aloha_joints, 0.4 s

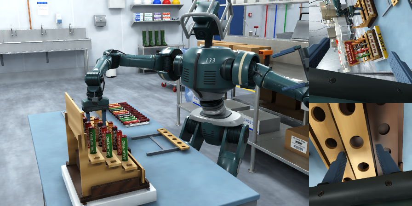R joints 101 39 -110 74 -78 80 -28, 561 -264 96, 0 0 -100, 87 -49 0, 56. L joints 21 72 31 82 -44 109 -152, 346 445 366, 28 -90 -34, 14 39 -91, 110. Torso joints 359. Base. Camera 1508 763 567, -77 -58 -26, -59 80 -2
[0.364, 1.251, 0.544, 1.435, -0.761, 1.907, -2.647, 1.00, 1.768, 0.673, -1.915, 1.286, -1.359, 1.404, -0.487, 0.51, 0.359, 0.000, 0.000, 0.000]

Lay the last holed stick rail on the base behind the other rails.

[0.362, 1.249, 0.546, 1.435, -0.763, 1.908, -2.648, 1.00, 1.855, 0.700, -1.913, 1.540, -1.341, 1.427, -0.263, 0.51, 0.360, 0.000, 0.000, 0.000]
